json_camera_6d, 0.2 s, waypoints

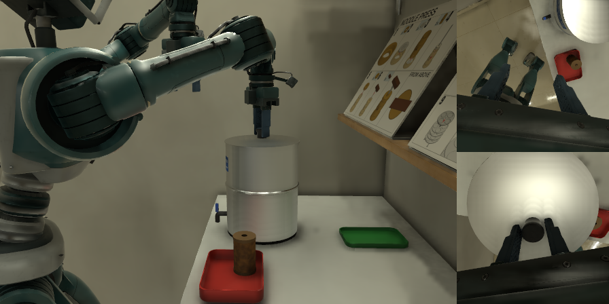R 91 -56 1057, 1 98 20, 36 18 -91, 37. L -112 -167 990, 1 98 21, 79 12 -60, 69. Base. Camera 448, -2 -98 -20
{"right": {"position": [0.091, -0.056, 1.057], "rotation": [0.932, -0.086, 0.352, 0.362, 0.181, -0.914], "gripper": 0.037}, "left": {"position": [-0.112, -0.167, 0.990], "rotation": [0.607, -0.173, 0.775, 0.794, 0.115, -0.596], "gripper": 0.069}, "base": [0.000, 0.000, 0.000]}

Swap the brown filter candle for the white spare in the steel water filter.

{"right": {"position": [0.091, -0.056, 1.057], "rotation": [0.932, -0.087, 0.352, 0.363, 0.182, -0.914], "gripper": 0.070}, "left": {"position": [-0.112, -0.167, 0.990], "rotation": [0.607, -0.173, 0.775, 0.794, 0.115, -0.597], "gripper": 0.069}, "base": [0.000, 0.000, 0.000]}
